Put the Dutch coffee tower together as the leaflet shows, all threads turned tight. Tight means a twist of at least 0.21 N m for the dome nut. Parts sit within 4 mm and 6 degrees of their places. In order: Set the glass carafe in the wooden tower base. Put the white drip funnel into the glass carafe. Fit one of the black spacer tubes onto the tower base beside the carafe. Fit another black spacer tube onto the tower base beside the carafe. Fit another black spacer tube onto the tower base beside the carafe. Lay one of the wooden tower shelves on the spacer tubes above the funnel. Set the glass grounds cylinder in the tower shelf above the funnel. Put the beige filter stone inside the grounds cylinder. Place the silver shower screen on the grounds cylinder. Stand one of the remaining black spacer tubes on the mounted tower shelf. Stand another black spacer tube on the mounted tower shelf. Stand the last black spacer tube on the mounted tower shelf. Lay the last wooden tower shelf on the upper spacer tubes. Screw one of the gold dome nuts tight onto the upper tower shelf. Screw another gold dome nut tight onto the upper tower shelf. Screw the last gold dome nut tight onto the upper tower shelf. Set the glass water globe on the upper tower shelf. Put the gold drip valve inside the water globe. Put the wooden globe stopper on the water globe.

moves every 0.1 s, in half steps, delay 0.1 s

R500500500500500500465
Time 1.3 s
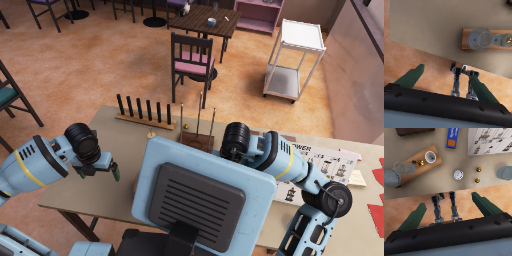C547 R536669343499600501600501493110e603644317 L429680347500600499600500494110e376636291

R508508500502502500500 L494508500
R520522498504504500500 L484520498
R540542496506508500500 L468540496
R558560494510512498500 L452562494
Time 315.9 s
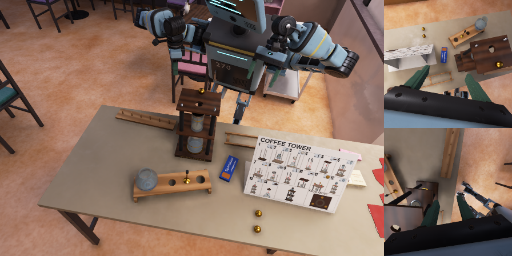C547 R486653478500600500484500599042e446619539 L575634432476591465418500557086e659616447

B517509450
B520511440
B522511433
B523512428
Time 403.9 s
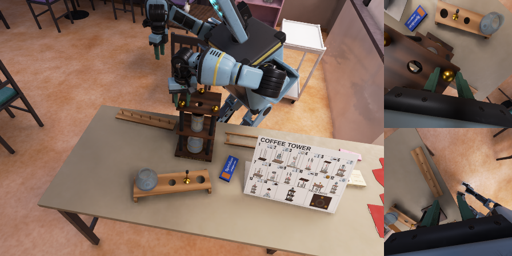C547 R466653511500600500540500592042e465620585 L498663425500600500404500472038e572609403

L500502500500424502500e504482510
L500500500500456500500
hold
L500500500
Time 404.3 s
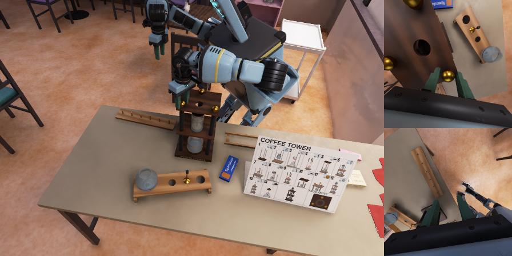C547 R466653511500600500540500592042e465620585 L498663425499600500433499426038e572605406

hold
L500500500500506500487
L500500500500532500500
L500500500500562500500
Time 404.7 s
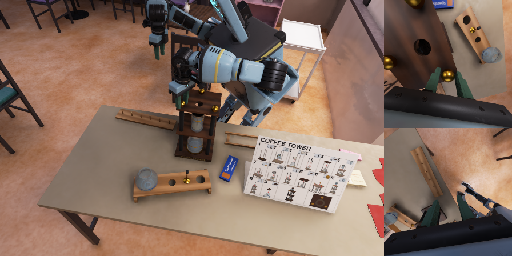C547 R466653511500600500540500592042e465620585 L498663425499600500432499427029e572606405

L500500500500586500500e498516490
L500500500500600500495
L500500500500606500500
L500500500500608500500e494520490
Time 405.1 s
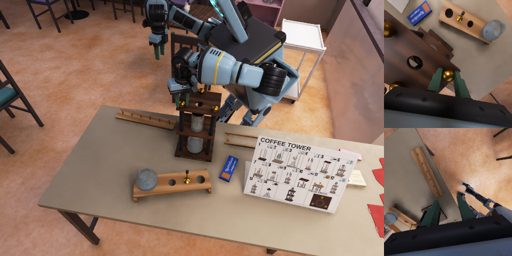C547 R466653511500600500540500592042e465620585 L498663425499600500402499478028e572610403

L500500500500608498500
L500500500500608498500
L500500500500608500500e494518492
L500500500500608500500
